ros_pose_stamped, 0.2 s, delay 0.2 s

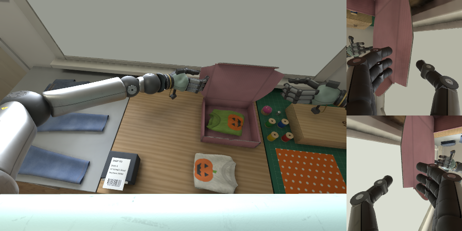R 573 -481 227, 64 72 -27, -75 66 -4, 45, tips 0 -32 145, 23 31 147, 0 31 146, -23 30 146. L 636 -119 212, 42 -87 -26, 90 44 -1, 45, tips 0 32 145, 23 -31 147, 0 -31 147, -23 -31 147. Base. Head 0 57. Camera 124 -3 703, 54 0 -84, 0 -100 0
right_pose: {position: {x: 0.5730, y: -0.4810, z: 0.2266}, orientation: {x: -0.340, y: 0.720, z: 0.237, w: 0.557}}
right_gripper: {position: 0.0447}
right_thumb: {thumb_x: 0.0000, thumb_y: -0.0316, thumb_z: 0.1447}
right_index: {index_x: 0.0230, index_y: 0.0305, index_z: 0.1465}
right_middle: {middle_x: 0.0000, middle_y: 0.0307, middle_z: 0.1464}
right_ring: {ring_x: -0.0230, ring_y: 0.0305, ring_z: 0.1463}
left_pose: {position: {x: 0.6360, y: -0.1195, z: 0.2120}, orientation: {x: 0.418, y: 0.675, z: -0.327, w: 0.511}}
left_gripper: {position: 0.0452}
left_thumb: {thumb_x: 0.0000, thumb_y: 0.0322, thumb_z: 0.1448}
left_index: {index_x: 0.0230, index_y: -0.0306, index_z: 0.1468}
left_middle: {middle_x: 0.0000, middle_y: -0.0307, middle_z: 0.1467}
left_ring: {ring_x: -0.0230, ring_y: -0.0307, ring_z: 0.1466}
base: {forward: 0.0000, left: 0.0000, turn_left: 0.000}
head: {pan: -0.001, tilt: 0.999}

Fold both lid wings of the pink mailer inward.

right_pose: {position: {x: 0.5999, y: -0.4559, z: 0.2155}, orientation: {x: -0.333, y: 0.721, z: 0.251, w: 0.553}}
right_gripper: {position: 0.0453}
right_thumb: {thumb_x: 0.0000, thumb_y: -0.0321, thumb_z: 0.1448}
right_index: {index_x: 0.0230, index_y: 0.0297, index_z: 0.1461}
right_middle: {middle_x: 0.0000, middle_y: 0.0308, middle_z: 0.1461}
right_ring: {ring_x: -0.0230, ring_y: 0.0303, ring_z: 0.1464}
left_pose: {position: {x: 0.6403, y: -0.1281, z: 0.2099}, orientation: {x: 0.418, y: 0.675, z: -0.327, w: 0.511}}
left_thumb: {thumb_x: 0.0000, thumb_y: 0.0316, thumb_z: 0.1451}
left_index: {index_x: 0.0230, index_y: -0.0308, index_z: 0.1468}
left_middle: {middle_x: 0.0000, middle_y: -0.0302, middle_z: 0.1467}
left_ring: {ring_x: -0.0230, ring_y: -0.0302, ring_z: 0.1465}
base: {forward: 0.0001, left: 0.0002, turn_left: 0.001}
